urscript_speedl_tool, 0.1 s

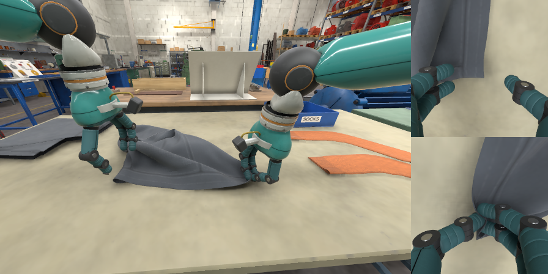R 118 248 275, -7 99 14, -43 -16 89, 0, tips 0 -2 141, 12 6 144, -12 6 144. L -196 184 274, 0 100 8, -11 8 -99, 59, tips 0 39 145, 12 -38 146, -12 -38 147. Base. Head -4 27. Camera 270, 0 45 89, 100 0 0

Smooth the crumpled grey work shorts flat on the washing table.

speedl(in_tool([0.000, 0.000, 0.000, 0.00, 0.00, 0.00]), a=5) # right
rq_move(255) # right
set_thumb([0.000, 0.000, 0.000]) # right
set_index([0.000, 0.000, 0.000]) # right
set_middle([0.000, 0.000, 0.000]) # right
speedl(in_tool([-0.010, -0.008, 0.085, 0.00, -0.02, -0.17]), a=5) # left
rq_move(134) # left
set_thumb([0.000, 0.000, 0.000]) # left
set_index([0.000, 0.000, 0.000]) # left
set_middle([0.000, 0.000, 0.000]) # left
set_base([0.000, 0.000, 0.00])
set_head([0.00, 0.00])
